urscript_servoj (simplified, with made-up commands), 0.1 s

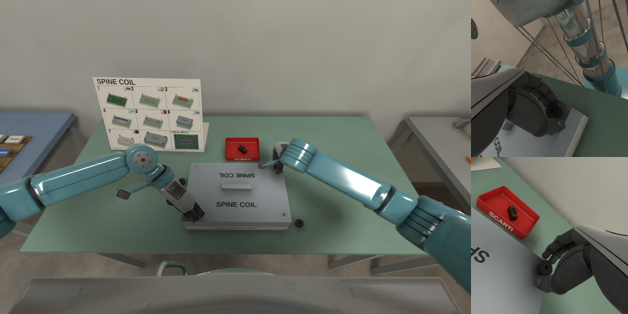R joints 38 31 -61 99 13 -76 65, 484 -151 105, 0 -1 -100, 100 -10 0, 35, tips 15 21 125, 24 70 126, 6 72 126. L joints 46 46 -73 103 91 -67 -73, 308 147 104, -1 1 -100, 47 88 1, 33, tips 15 -22 125, 24 -71 125, 6 -70 125. Torso joints 460. Base. Head 0 53. Camera 101 0 668, 60 0 -80, 0 -100 0
right: servoj([0.6680, 0.5353, -1.0653, 1.7361, 0.2187, -1.3207, 1.1289])
right: rq_move(163)
right: set_thumb([0.015, 0.021, 0.125])
right: set_index([0.024, 0.070, 0.126])
right: set_middle([0.006, 0.072, 0.126])
left: servoj([0.8069, 0.8056, -1.2716, 1.8056, 1.5963, -1.1678, -1.2718])
left: rq_move(166)
left: set_thumb([0.015, -0.022, 0.125])
left: set_index([0.024, -0.071, 0.125])
left: set_middle([0.006, -0.070, 0.125])
set_torso([0.460])
set_base([0.000, 0.000, 0.0000])
set_head([0.0008, 0.9315])

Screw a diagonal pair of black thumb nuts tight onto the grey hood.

right: servoj([0.7570, 0.6808, -1.1525, 1.7195, 0.5361, -0.9614, 0.6748])
right: set_thumb([0.015, 0.022, 0.125])
right: set_index([0.024, 0.071, 0.126])
right: set_middle([0.007, 0.072, 0.126])
left: servoj([0.6845, 0.9389, -1.2252, 1.9904, 1.3515, -0.8769, -0.7477])
left: rq_move(165)
left: set_thumb([0.015, -0.021, 0.125])
left: set_middle([0.006, -0.071, 0.125])
set_base([0.000, 0.000, -0.0001])
